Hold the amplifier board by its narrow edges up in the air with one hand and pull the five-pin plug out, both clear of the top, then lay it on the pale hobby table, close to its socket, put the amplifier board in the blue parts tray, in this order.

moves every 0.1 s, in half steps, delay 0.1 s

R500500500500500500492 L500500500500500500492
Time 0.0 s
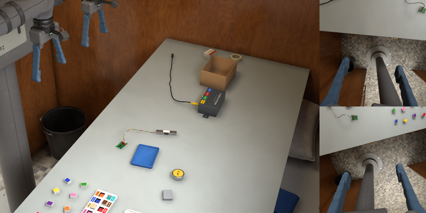C536 R414708582500600500455500411124e358657521 L444714657500600500456500410124e461671736

R507508495501510501500 L506506487494472500500
R519522487503524500484 L518516465486430501483
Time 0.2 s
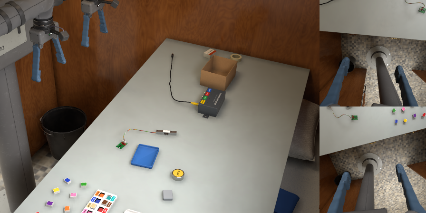C536 R414708582500600500455500411124e358657521 L444714657500600500456500410124e461671736

R535536478504534501500 L531528444479396503500
R545544473504540501487 L540536428475380507491
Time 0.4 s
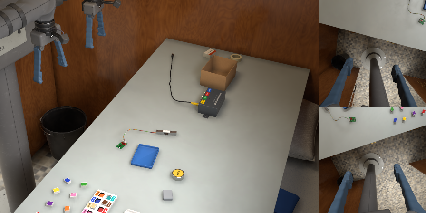C536 R416710581500600501448501415108e359658521 L446716654500600495479495402107e461673736

R551550470504542501500 L542540420474378514500
R553554470504542501492 L544542414471378520492
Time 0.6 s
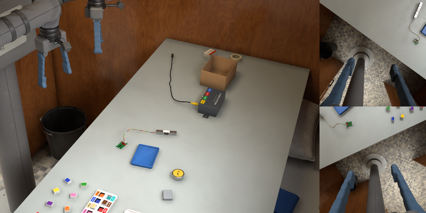C536 R420714578499600503437502422100e360661520 L449719647501599488517488402098e463678734

R556558467504542501500 L546544412473378527500e515584468
R556558467504542501492 L546546412474378533491e512590465
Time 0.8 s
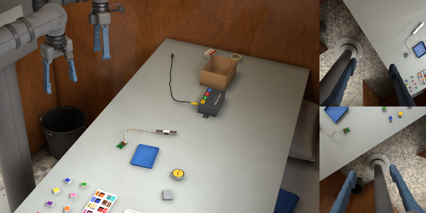C536 R425719575499600504428502431092e362665520 L453723639501598480553483417090e465684731

R558558468503542500500 L543546412474380538500
R556558470504542498492 L543548412477382544492
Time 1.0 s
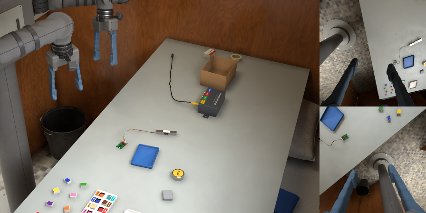C536 R430724572499600506419502441084e364668520 L457727631499596473581485444081e466691728

R555558471504542498500 L541548414479386551500
R556558470504542498492 L541550414481388555491
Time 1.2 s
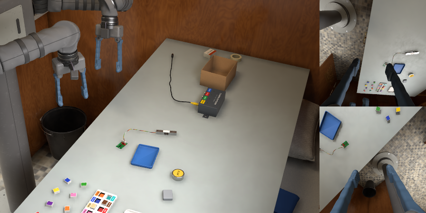C536 R435729570500600507412503453076e366672520 L461731624497594465597495478073e467699725

R556560472504542501500 L539550414484390560500e488600450
R558560474503540500492 L539550414487392566492
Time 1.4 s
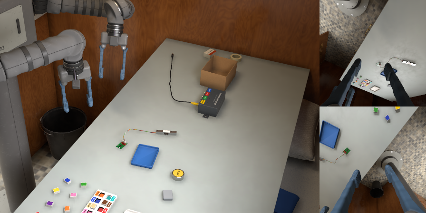C536 R440734567501600509406504465068e367676520 L464735616493591459599513512064e466707721

R557562475503540500500 L537552413490394571500
R557560475504542498492 L536554414495398575491
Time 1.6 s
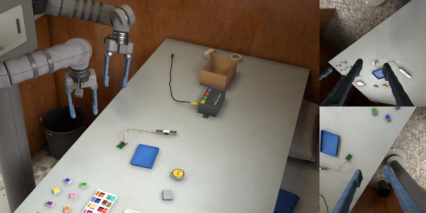C536 R447741564501600510402503480060e371682521 L469741606488586451579538548056e464720713

R555562480504542498500 L533558417499400579500
R556562482506542500492 L532560419504404583491
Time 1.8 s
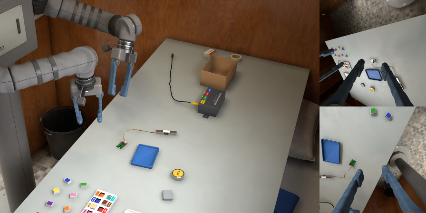C536 R451746562502599511401503490052e372684522 L471745601484584448557551564047e463724710

R553560485504542501500 L528562420509408586500e464570417
R550556488503542500500 L525562423515410588500e462560413
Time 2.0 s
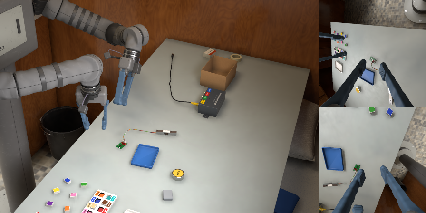C536 R456751561503599512400503503044e375688523 L474750594478580443521560577038e461731703

R544552493503542500500 L518562431521414591500
R540548498504542498500 L513560440525416592500
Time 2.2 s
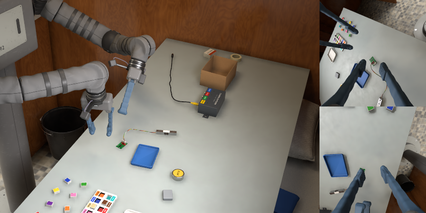C536 R460756560504599513401502516044e377691525 L476756587472576441482557581038e458736695

R534544504504542498500 L507556450531420594500
R529540507504542498500 L502550459536424596500
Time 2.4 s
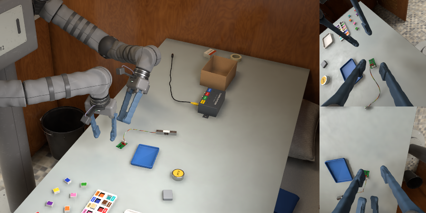C536 R463761560506599514404501529044e379695527 L477761582466572439448539576038e455739688

R523534510504542501500e509538511 L497544468530442575500
R519526512504542501500 L494538476518468543500
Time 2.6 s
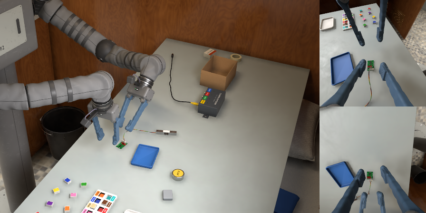C536 R466765561508599514411501545044e381699529 L477767578458566438421506561038e451741680

R512520511503532500500 L496526486507488514500
R506508505501518499500 L498514493
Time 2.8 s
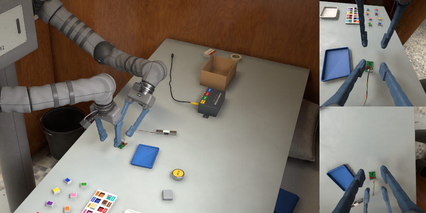C536 R468766561509599514415500553044e381701529 L477769576456565438418500557038e451741678

R501504501
hold
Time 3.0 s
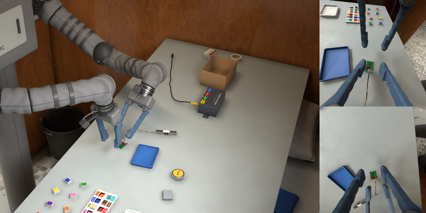C536 R468767562510599514418500557044e381702530 L477770576457565438418500557038e450741678

hold
L500502500500500500488
L500512497
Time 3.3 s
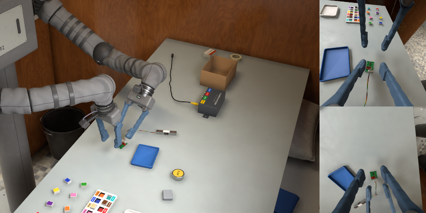C536 R468767562510598514418500557044e381703530 L477770576457565438418500557038e450742678

L500522494
L498528493
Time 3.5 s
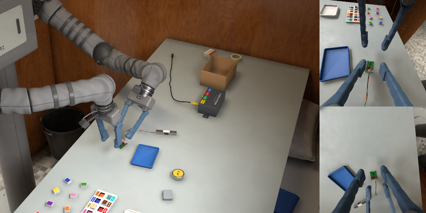C536 R468767562510598514418500557044e381703530 L477771575457565438418500557038e450742677

L500526494
L500522497
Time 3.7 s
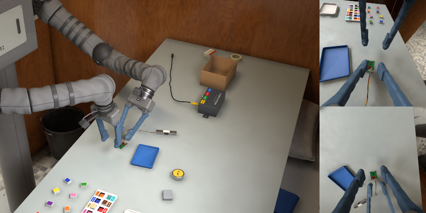C536 R468767562510598514418500557044e381703530 L477773575457565438418500557026e450742677

L500516497501502499500
hold
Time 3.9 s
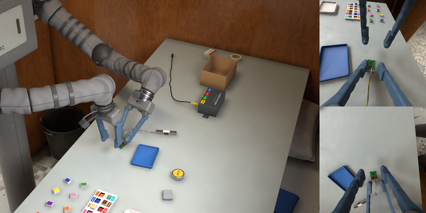C536 R468767562510598514418500557044e381703530 L477775575457565438418500557026e449743676

hold
hold
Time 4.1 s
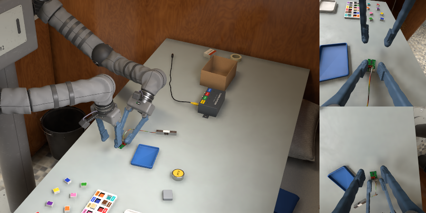C536 R468767562510598514418500557044e381703530 L476776574456566439418500558026e449742676

hold
L501502501
L501502501500500500482
hold
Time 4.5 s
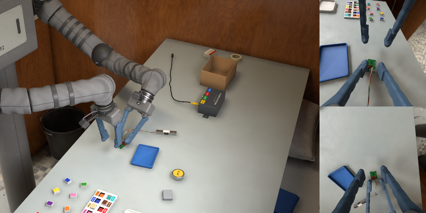C536 R468767562510598514418500557044e381703530 L476776574456566439418500558026e449742676

hold
hold
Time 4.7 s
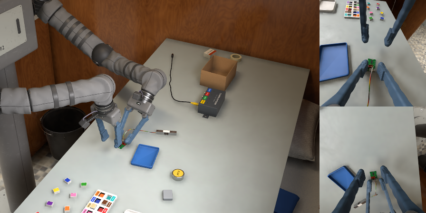C536 R468767562510598514418500557044e381703530 L477777574456566439418500558025e449742676

hold
hold
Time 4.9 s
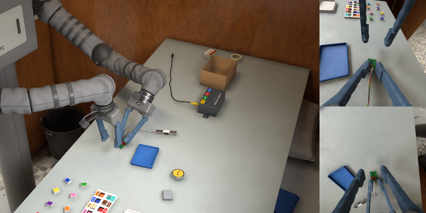C536 R468767562510598514418500557044e381703530 L477777574456566439418500558014e449742676

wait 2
R503500503 L500498500
R516498515 L502484504
R533498529 L507466507e504494504
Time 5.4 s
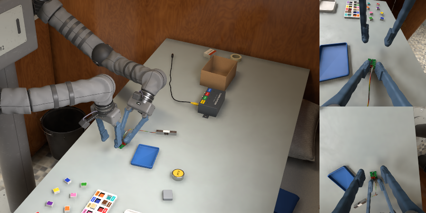C536 R468767562510598514418500557044e381703530 L477777574456566439418500558014e449742676

R545498540 L518450516
R544502541 L525444523
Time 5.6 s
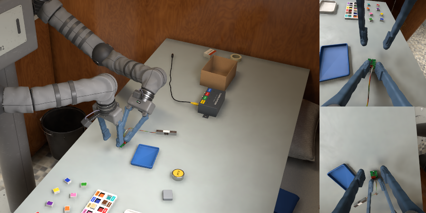C536 R471767564510598514418500557044e384702532 L477774575457566439418500558014e450742676

R536506540 L530452527
R529508536 L528462525499500501500
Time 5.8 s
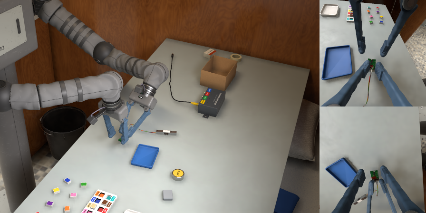C536 R475767568509598515418500557044e388702536 L479769577457566439418500558014e451740677

R524508530 L518480516
R518506524 L509490508
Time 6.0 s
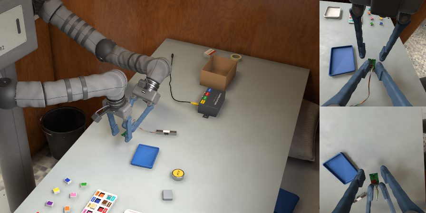C536 R478768571509599514418500557044e391702540 L482765579456566439418500558014e453737678

hold
hold
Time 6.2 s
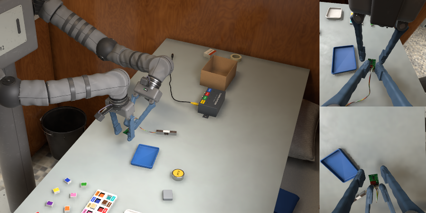C536 R479768574509599514418500557044e393702542 L483764580456565438418500558014e454737679

hold
L500500500
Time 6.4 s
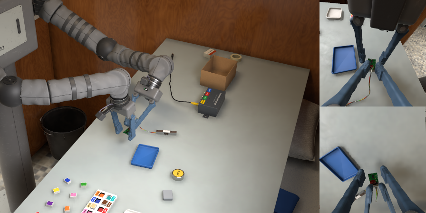C536 R480768574510599514418500557044e393702543 L483764580456565438418500558014e454737679

hold
R501500501
R503500503
R503498505
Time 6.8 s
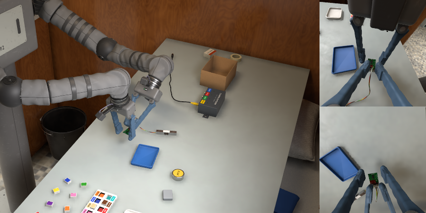C536 R480768574510598514418500557044e393703543 L483764580456565438418500558014e454737679

R505498507
R505498507
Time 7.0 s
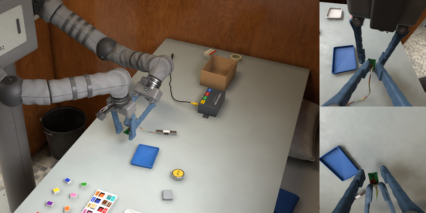C536 R480768575510598514418500557044e393702543 L483764580456565438418500558014e454737679

R503498505
hold
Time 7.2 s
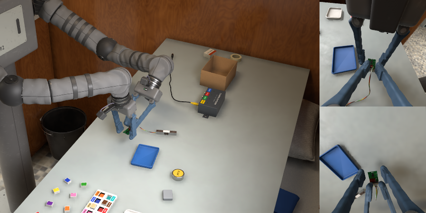C536 R481768575510598514418500557044e394702544 L483764580456565438418500558014e454737679

hold
R500500500500500500470
hold
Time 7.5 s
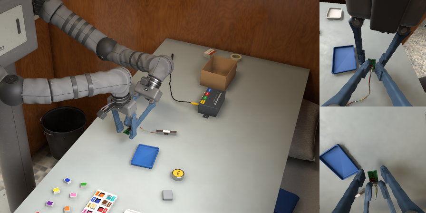C536 R481768576510598514418500557044e394702544 L483764580456565438418500558014e454737679

hold
hold
hold
